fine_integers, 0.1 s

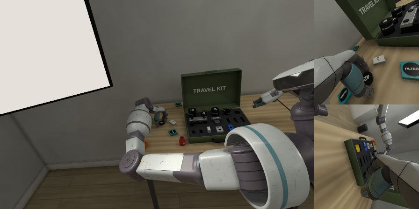R 667 -252 924, 61 10 -79, -16 99 0, 23, tips 22 28 153, 23 88 155, 9 54 92. L 835 396 822, 2 -2 -100, -69 73 -3, 56, tips 22 -18 153, 34 -95 155, 9 -94 155. Base. Camera -223 477 1601, 86 -6 -51, -15 -98 -14
66651,-25241,92390,-1989,24714,657,2273,2151,2790,15297,2279,8797,15481,868,5409,9244,83472,39644,82155,-11559,29097,-471,5643,2158,-1806,15333,3359,-9537,15467,858,-9439,15490,0,0,0

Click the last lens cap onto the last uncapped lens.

66695,-25198,92334,-1989,24720,657,2237,2141,2756,15298,2284,8819,15405,867,5417,9263,83514,39633,81856,-11582,29161,-476,4805,2155,-2205,15331,3359,-9037,15467,858,-8842,15490,6,18,-1
